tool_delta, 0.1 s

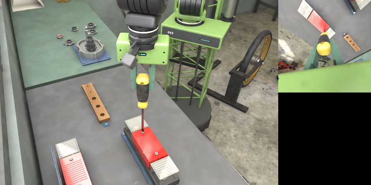R 9 384 478, 0 100 0, -99 0 11, 30. Base. Camera 1566, 0 64 77, 100 0 0

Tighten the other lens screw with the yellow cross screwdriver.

R500501500500500460491 B500500500
